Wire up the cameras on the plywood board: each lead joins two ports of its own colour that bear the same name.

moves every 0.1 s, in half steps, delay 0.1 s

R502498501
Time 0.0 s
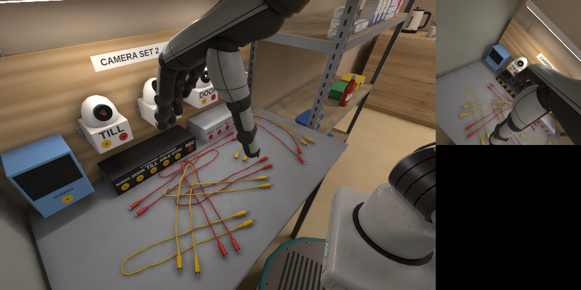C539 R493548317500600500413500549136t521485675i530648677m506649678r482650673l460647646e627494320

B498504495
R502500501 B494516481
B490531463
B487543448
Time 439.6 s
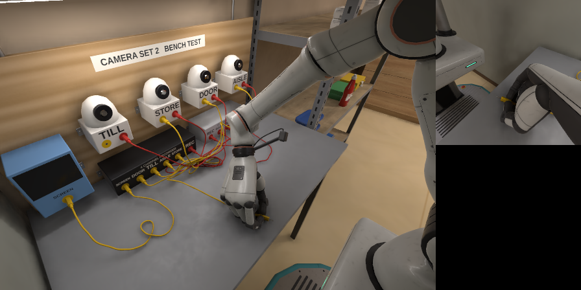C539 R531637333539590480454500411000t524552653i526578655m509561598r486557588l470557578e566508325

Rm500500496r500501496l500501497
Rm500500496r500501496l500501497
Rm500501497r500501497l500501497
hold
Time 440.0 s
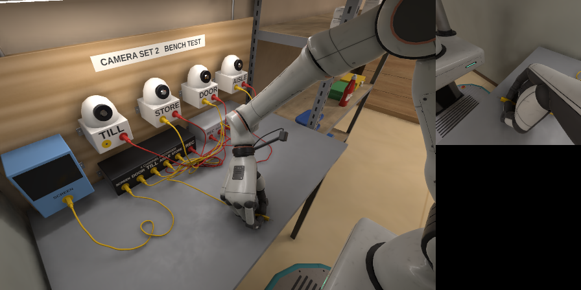C539 R531637333539590480454500411000t524552653i526578656m509561592r486558583l470558574e566508325

R500494500502500501500m500502498r499502498l500501499
R498482499503498503500
R491468495507500498500t505522488i505479487m500502498
R481458492513502490500t504518490i504482489m500501497r500502498l500501498
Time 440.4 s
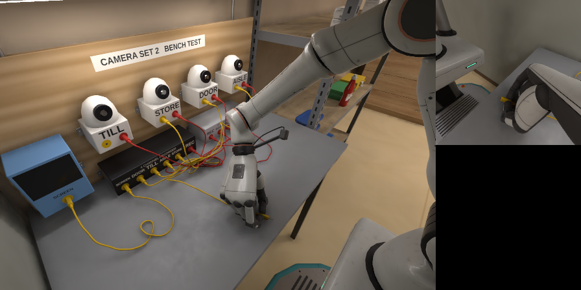C539 R530635333538591482455502411000t524553654i526578656m509563590r486560580l469559572e567507324

R472452490518504481500t503514493i503486492m500501497r500501497
R466452488523506475500m500501499r500502498
R466456488524510473500t503517491i503484490m500500501l500500501
R465460489523512475500t504520489i503481488r499501501
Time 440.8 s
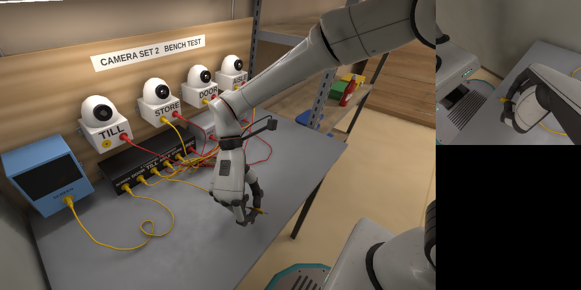C539 R524625331552585493453522415000t525552654i528578656m509565587r486561578l469560571e568503316

R465464489523514478500t504522488i501478486l501499501
R466468491525516479500t505525486i500477484m500500501
R468470492525518479500
R468474492525520482500
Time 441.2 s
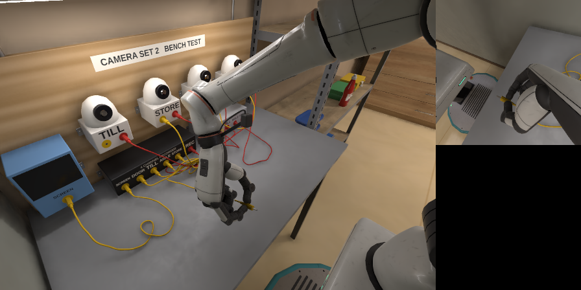C539 R517616330566575501449546427000t524553654i526578656m509564588r485562579l469560572e565503311

R469476493525522485500i505477485
R471476494527522486500
R474476494526522487500
R472478493524524489500
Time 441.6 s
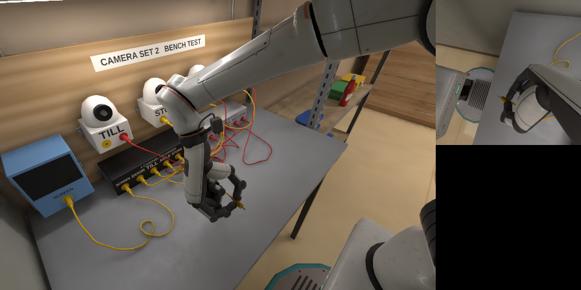C539 R511612329575567503446563444000t525553654i526578656m509564589r485562579l469560572e561504308

R473478496526524490500
R474480497528524492500
R475480495526526493500
R475482495525526495500
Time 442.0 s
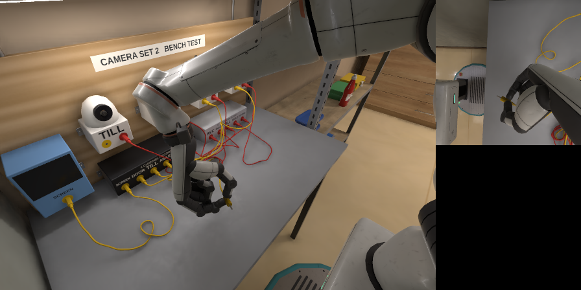C539 R504606327581559500443577472000t525553654i526578656m509564589r485562579l469560572e559505306

R476482498527526496500
R476482498525526497500
R476482498524526499500
R477484499526526500500
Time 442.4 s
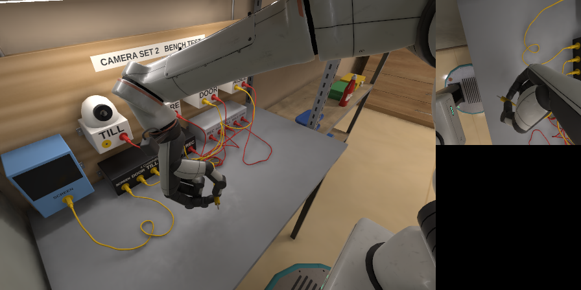C539 R498602327582557494443582499000t525553654i526578656m509564589r485562579l469560572e557505304

R477484499526528500500
R477484497526528500500
R476484498526526503500
R477484499525526505500
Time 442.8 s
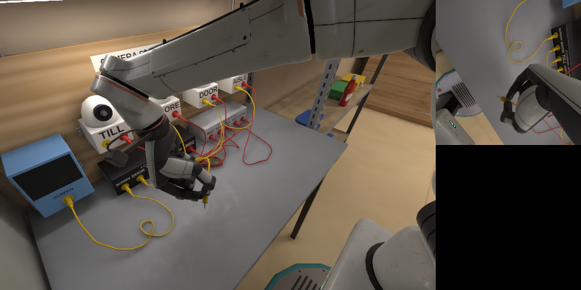C539 R492599326580559487446579528000t525553654i526578656m509564589r485562579l469560572e556506302

R477484499525528505500
R479486501525528505500
R479486501523526506500
R479486501523526506500
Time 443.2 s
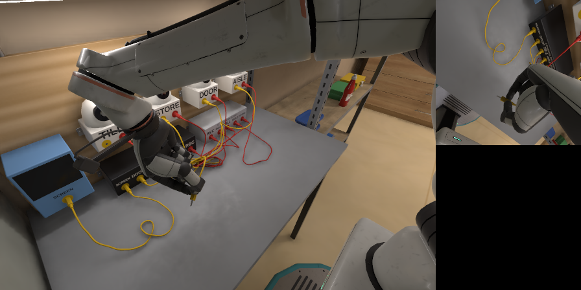C539 R486596326574565482452570553000t525553654i526578656m509564589r485562579l469560572e555506300

R477486499525526507500
R476488501524526509500
R476488501522528511500
R477488502522528511500
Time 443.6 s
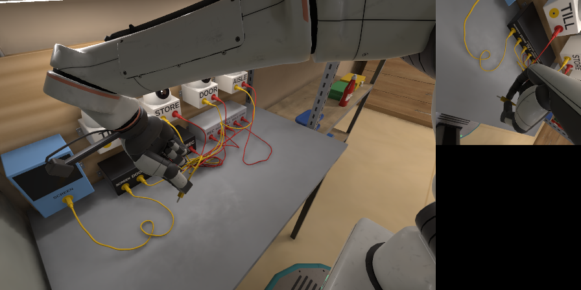C539 R481595326567571480460557571000t525553654i526578656m509564589r485562579l469560572e554506298

R477488502524526512500
R477488502524526512500
R476488504523526513500
R476490504523524513500
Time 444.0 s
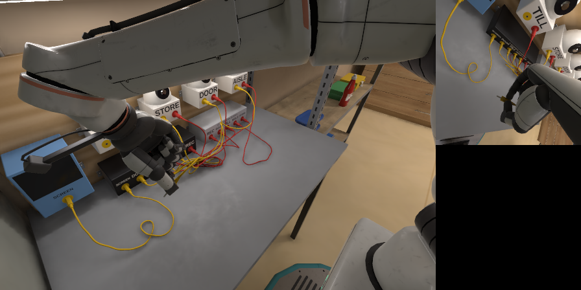C539 R474593326555581481475538589000t525553654i526578656m509564589r485562579l469560572e552507296

R476492504523524513500
R476492504523526516500
R476490507522526518500
R476490507522524518500
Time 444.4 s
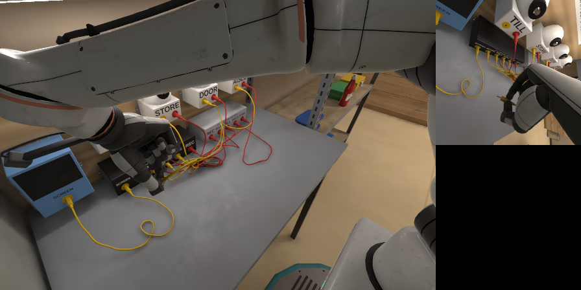C539 R467591328541590486490520598000t525553654i526578656m509564589r485562579l469560572e550508294

R475494508523524516500
R475494508522524518500
R477494509520524519500
R476494511520524519500
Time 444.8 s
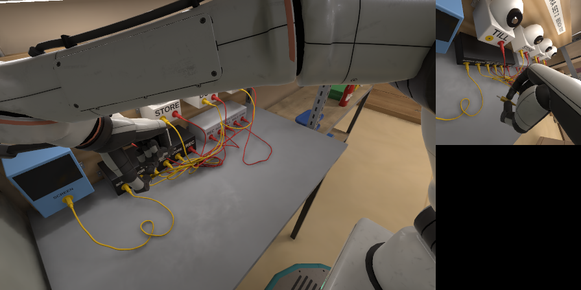C539 R460590330527596495508503600000t525553654i526578656m509564589r485562579l469560572e548510292

R474496513520524519500t506524486
R474496513522524521500
R476496514522522521500
R475498515522522521500
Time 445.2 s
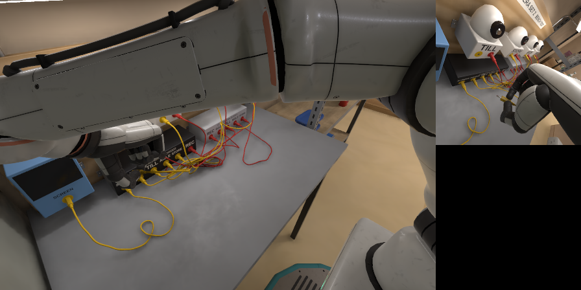C539 R453590334512599507527490596000t525552654i526578656m509564589r485562579l469560572e544512291

R475500518521522522500
R475500518519522524500
R474498520519522524500
R474500520521520522500
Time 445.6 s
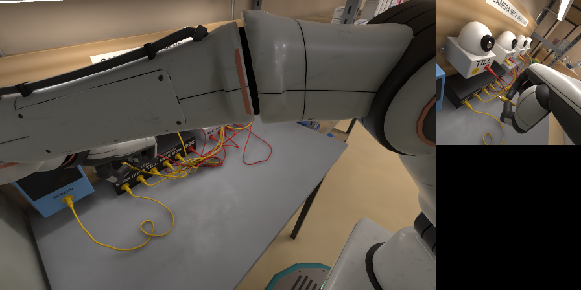C539 R446590339498598522545481587000t525552654i526578656m509564589r485562579l469560572e540516290

R474500523519520524500
R473500524520520526500
R469500532518520525500
R465500536517518524500
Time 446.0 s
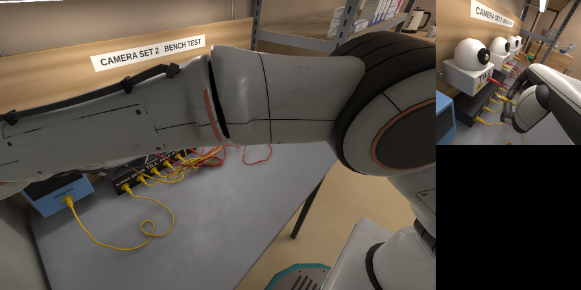C539 R439590345485591538562479575000t525552654i526578656m509564589r485562579l469560572e535522290

R474500528510514519500
R490500512505506509500
hold
hold
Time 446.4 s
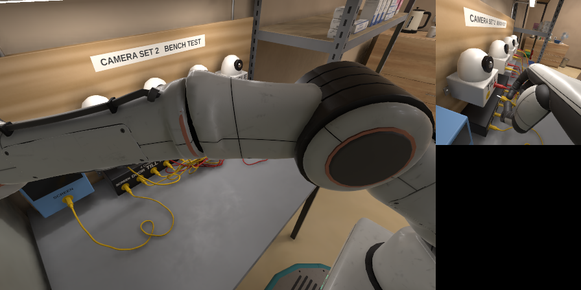C539 R434590350479587545571481568000t525552654i526578656m509564589r485562579l469560572e529528291

hold
hold
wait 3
R495496506493500496500
R487498513484500495500
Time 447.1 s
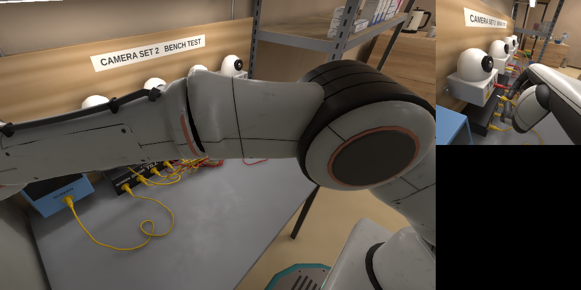C539 R434590350479587545570481569000t525552654i526578656m509564589r485562579l469560572e530528291

R486500517479500494500
R487500515481498495500
R492498509488498498500
R499496504496500499500
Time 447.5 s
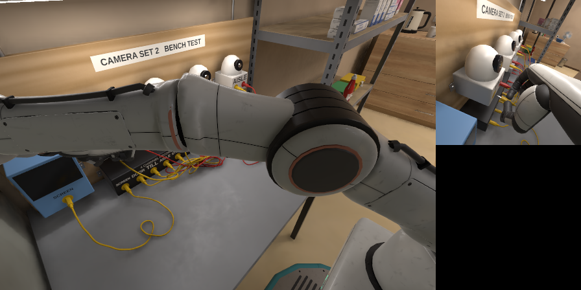C539 R430591352483593532569488571000t525552654i526578656m509564589r485562579l469560572e525535295

hold
hold
R503498500
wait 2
R500498503
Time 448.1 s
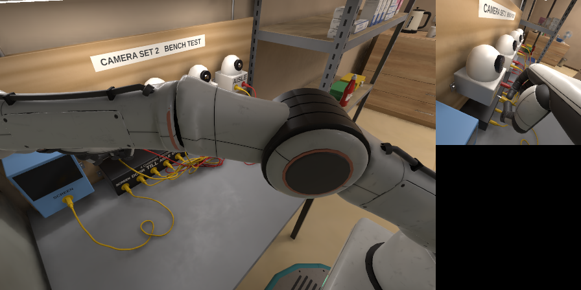C539 R430591353484594531569488571000t525552654i526578656m509564589r485562579l469560572e524537295

R498498506
R496498507
R496498507
hold
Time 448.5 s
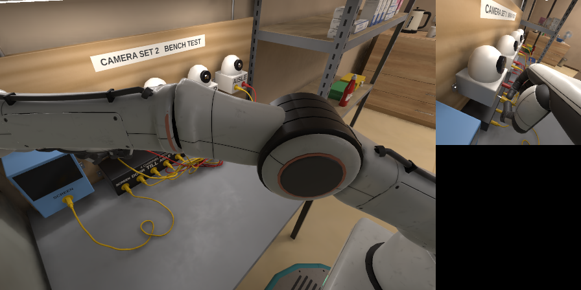C539 R429591354484594531569488571000t525552654i526578656m509564589r485562579l469560572e523539296

Rt506522488i504480487
Rt506518491i504483490m500501498r500501498l500501499
Rt505513493i502487492m500501497l500501498
Rt504511495i502490494m500500499l500500499
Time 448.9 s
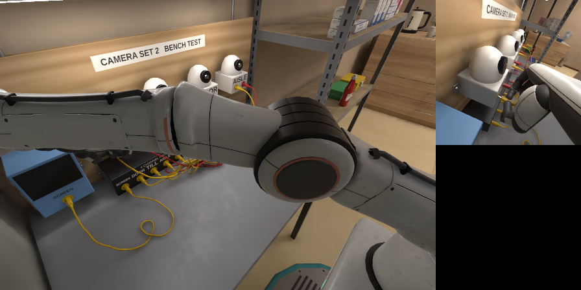C539 R429591354484594531569488571000t526552654i526578656m509565588r485562579l468560571e523540296

Rt502511495m500499501r500500501l501499501
Rm500499502
R502496501
hold
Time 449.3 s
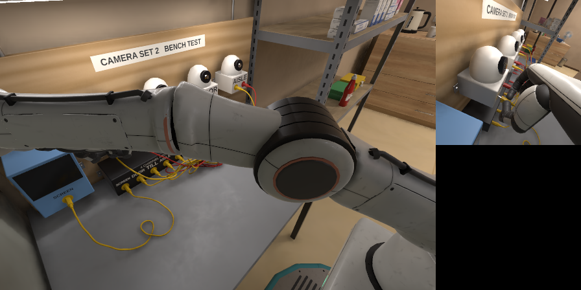C539 R429591354484594531569488571000t528552654i526578656m509564588r486562579l468560571e523540296

Rt502514493i503488493m500500501
Rt502516491i503485491r500499500
Rt502519490i503483489l501500501
Rt503521488i504480487
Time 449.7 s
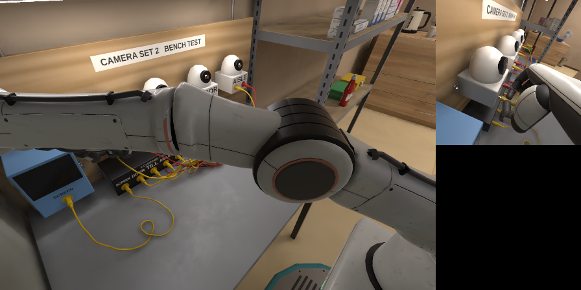C539 R429591354484594532569488571000t528552654i527578656m509564589r486562579l468560572e522541296

Rt503518490i504483489
R503494500502498501500t503521488i504480487
R504492501503496503500t503518490i504483490m500500499r500501499l500500499
R503490500505494504500t502514493i503487493m500501498r500501498l500501499
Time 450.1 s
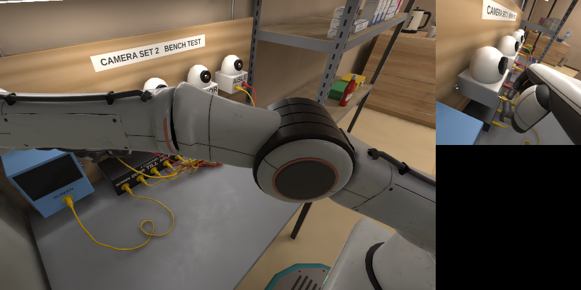C539 R428590354484593532569488571000t527552654i526578656m509564589r486561579l469560572e523540296

R497488500i503486492m500500499r500501499
R495490503500498503500t503517491i504484490l501500500
R492496506502496504500t503520489i504480487m500499501l501499501
R490496510t503522487i505479486m500500501r499500501
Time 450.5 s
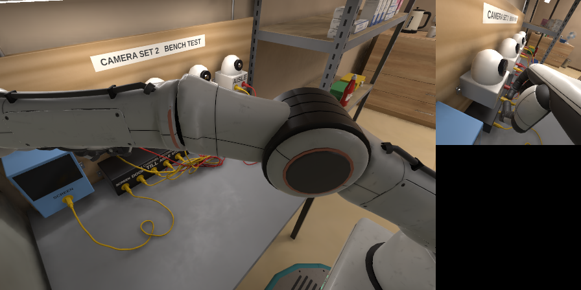C539 R428589355481592533567488573000t527552655i526578657m509564588r486562578l468560571e524537296

R485492509500500497500t503524486i505476484
R485492509498502496500
R491496508502498501500t503524486i506475483
R497498503503494505500
